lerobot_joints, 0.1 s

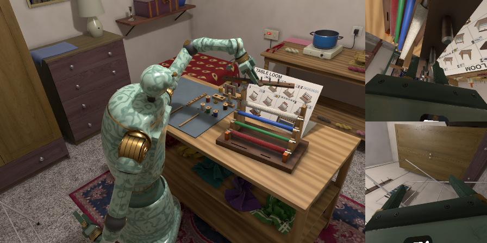R joints 4 34 -107 46 -82 104 -147, -229 -270 607, -80 45 41, -14 51 -85, 110. L joints -14 129 51 95 132 -79 49, 618 314 1107, 55 -9 -83, 15 99 0, 35. Torso joints 167. Base. Camera 542 -1048 1767, -20 80 -56, 98 19 -7
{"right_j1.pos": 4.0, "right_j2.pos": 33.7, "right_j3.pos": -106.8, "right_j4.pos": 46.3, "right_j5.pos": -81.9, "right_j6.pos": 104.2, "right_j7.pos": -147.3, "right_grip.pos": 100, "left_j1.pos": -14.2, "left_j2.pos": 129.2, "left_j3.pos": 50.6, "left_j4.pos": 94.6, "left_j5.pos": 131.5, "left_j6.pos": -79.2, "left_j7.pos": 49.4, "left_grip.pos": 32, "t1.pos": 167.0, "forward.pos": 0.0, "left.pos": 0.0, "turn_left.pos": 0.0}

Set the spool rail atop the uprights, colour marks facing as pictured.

{"right_j1.pos": 3.9, "right_j2.pos": 33.7, "right_j3.pos": -106.9, "right_j4.pos": 46.2, "right_j5.pos": -81.9, "right_j6.pos": 104.2, "right_j7.pos": -147.4, "right_grip.pos": 100, "left_j1.pos": -22.4, "left_j2.pos": 134.1, "left_j3.pos": 55.9, "left_j4.pos": 84.8, "left_j5.pos": 135.8, "left_j6.pos": -76.2, "left_j7.pos": 35.0, "left_grip.pos": 0, "t1.pos": 167.0, "forward.pos": 0.0, "left.pos": 0.0, "turn_left.pos": 0.0}
